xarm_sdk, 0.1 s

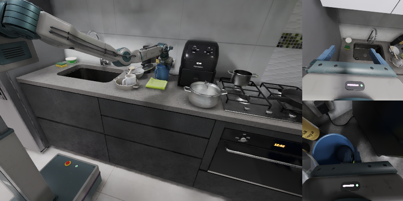R 792 -667 1019, 48 -23 -85, -43 -90 0, 8. L 426 390 1566, 82 0 -58, 0 -100 0, 110. Camera -368 -835 1411, 82 22 -52, 28 -96 3
right.set_servo_cartesian([792.0, -666.9, 1018.7, 179.8, -32.0, -25.1])
right.set_gripper_position(59)
left.set_servo_cartesian([426.0, 390.5, 1565.8, -179.5, -54.7, -0.3])
left.set_gripper_position(850)

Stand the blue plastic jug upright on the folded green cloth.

right.set_servo_cartesian([792.0, -664.8, 1029.8, 178.7, -32.6, -24.5])
right.set_gripper_position(0)
left.set_servo_cartesian([425.7, 390.5, 1566.0, -179.5, -54.8, -0.3])
